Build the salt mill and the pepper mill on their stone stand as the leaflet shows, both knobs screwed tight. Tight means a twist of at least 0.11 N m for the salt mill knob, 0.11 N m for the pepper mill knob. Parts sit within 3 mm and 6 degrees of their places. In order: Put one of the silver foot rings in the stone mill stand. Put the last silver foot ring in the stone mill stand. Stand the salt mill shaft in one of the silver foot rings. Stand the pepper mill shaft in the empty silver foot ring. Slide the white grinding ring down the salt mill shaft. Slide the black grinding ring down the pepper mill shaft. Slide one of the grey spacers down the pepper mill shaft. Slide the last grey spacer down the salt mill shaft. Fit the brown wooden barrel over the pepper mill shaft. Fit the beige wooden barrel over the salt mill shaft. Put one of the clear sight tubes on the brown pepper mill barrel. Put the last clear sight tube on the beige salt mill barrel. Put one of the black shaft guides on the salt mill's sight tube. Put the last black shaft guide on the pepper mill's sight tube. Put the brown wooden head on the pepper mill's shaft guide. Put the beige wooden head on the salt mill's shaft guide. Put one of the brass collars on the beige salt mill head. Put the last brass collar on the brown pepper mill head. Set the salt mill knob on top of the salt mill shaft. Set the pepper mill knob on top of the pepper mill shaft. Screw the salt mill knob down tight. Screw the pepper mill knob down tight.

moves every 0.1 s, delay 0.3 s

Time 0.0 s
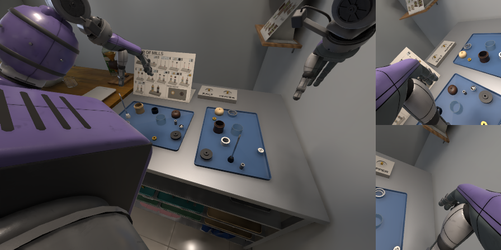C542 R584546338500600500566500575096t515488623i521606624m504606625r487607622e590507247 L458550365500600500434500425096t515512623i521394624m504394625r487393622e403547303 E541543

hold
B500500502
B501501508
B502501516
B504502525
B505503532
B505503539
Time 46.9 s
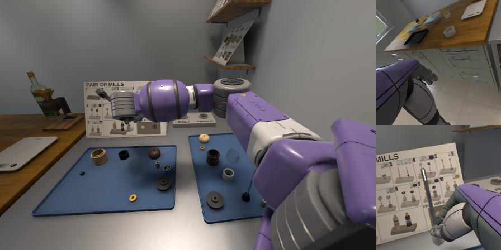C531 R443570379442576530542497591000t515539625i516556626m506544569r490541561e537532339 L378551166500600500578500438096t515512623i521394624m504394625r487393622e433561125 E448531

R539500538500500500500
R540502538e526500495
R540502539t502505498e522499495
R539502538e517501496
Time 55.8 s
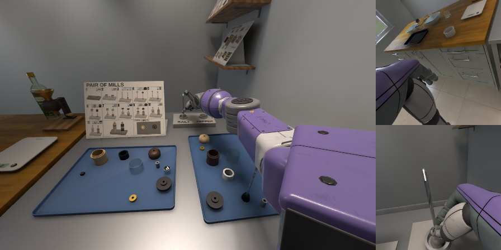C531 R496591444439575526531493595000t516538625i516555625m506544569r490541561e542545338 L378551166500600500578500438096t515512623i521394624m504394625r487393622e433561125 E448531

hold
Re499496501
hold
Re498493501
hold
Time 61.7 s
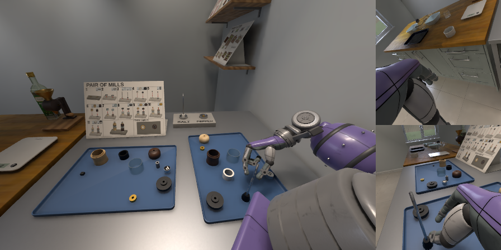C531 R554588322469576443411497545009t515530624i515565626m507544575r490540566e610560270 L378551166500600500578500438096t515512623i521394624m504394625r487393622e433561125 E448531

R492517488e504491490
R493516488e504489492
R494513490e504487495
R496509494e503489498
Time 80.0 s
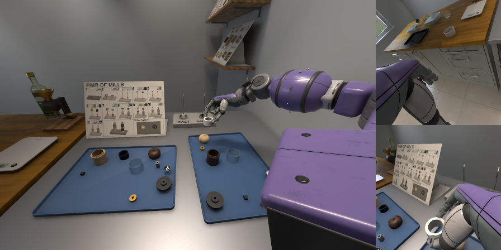C531 R524567377442576471454499589021t515522624i516571625m506545563r490542556e600526305 L378551166500600500578500438096t515512623i521394624m504394625r487393622e433561125 E448531

R486491533500519500500
R486491534500519500500
R485492533501519499500
R485491533501519499500
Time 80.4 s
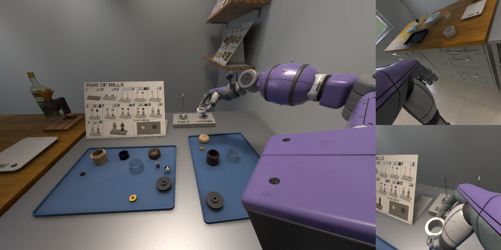C531 R517562393436576490483499599021t515522624i516571625m506545563r490542556e593522313 L378552166500600500578500438096t515512623i521394624m504394625r487393622e433561125 E448531

R485490533501519500500
R486490534501519500500
R487490534501519500500
R485488538500520500500e448541528
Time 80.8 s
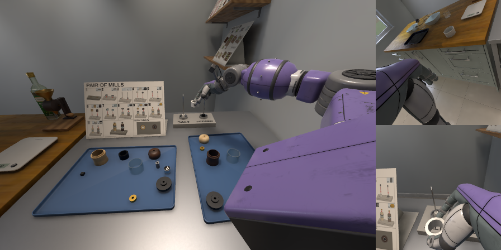C531 R511558408436577508510499599021t515522624i516571625m506545563r490542556e584528322 L378552166500600500578500438096t515512623i521394624m504394625r487393622e433561125 E448531

R483485541500519499500
R480484541501516499500
R481486539501512499500
R484493534501508499500
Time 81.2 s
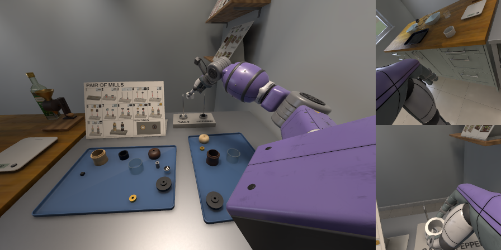C531 R505553424440576524537500593021t515522624i516571625m506545563r490542556e563544333 L378552166500600500578500438096t515512623i521394624m504394625r487393622e433561125 E448531

R488500527501505499500
R492511517
R496520509
R499529504
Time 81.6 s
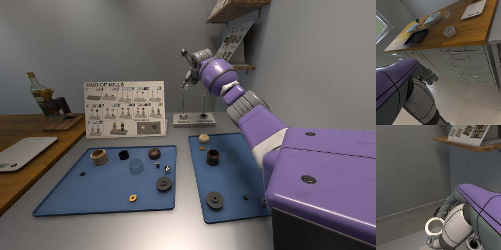C531 R498549439444576533550500587021t515522624i516571625m506545563r490542556e543542338 L378552166500600500578500438096t515512623i521394624m504394625r487393622e433561125 E448531

R500534501
R500542500
R500546500
R500546500
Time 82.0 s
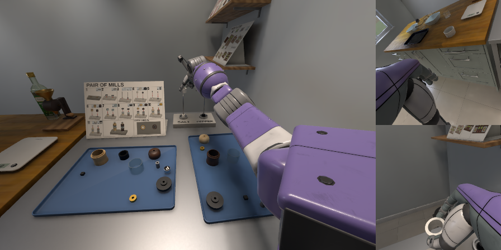C531 R496559444445576534552499586021t515522624i516571625m506545563r490542556e537544338 L378552166500600500578500438096t515512623i521394624m504394625r487393622e433561125 E448531

R500541500
R501535500
R500526500
R500518500
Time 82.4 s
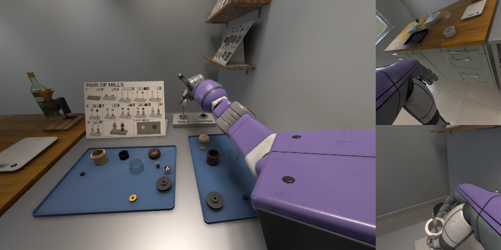C531 R496578444445576534552498586021t515522624i516571625m506545563r490542556e539553337 L378552166500600500578500438096t515512623i521394624m504394625r487393622e433561125 E448531

R500510499
R500505500
R500501500
hold
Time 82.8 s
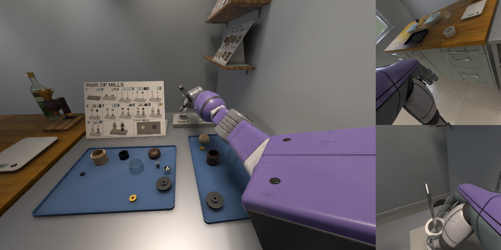C531 R496588444445576534552499586021t515522624i516571625m506545563r490542556e538556336 L378552166500600500578500438096t515512623i521394624m504394625r487393622e433561125 E448531

hold
hold
R501501500499500500500
R500503500
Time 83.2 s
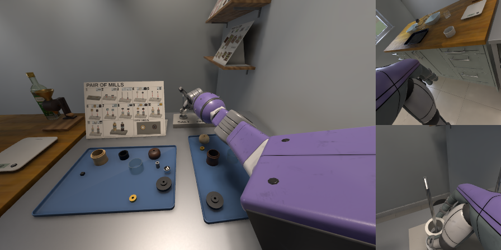C531 R496589444445576534552498586021t515522624i516571625m506545563r490542556e538556336 L378552166500600500578500438096t515512623i521394624m504394625r487393622e433561125 E448531

R499506499
R500508499
R500509500
R500509500
R500509500
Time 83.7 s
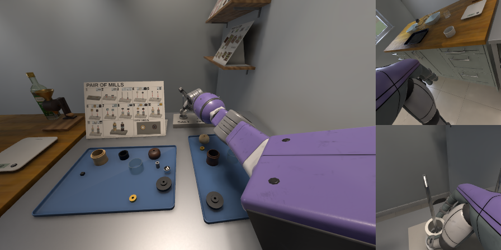C531 R496590444445577534552499586021t515522624i516571625m506545563r490542556e537556336 L378552166500600500578500438096t515512623i521394624m504394625r487393622e433561125 E448531

R500509500
R500508500
R501508500
R501508500
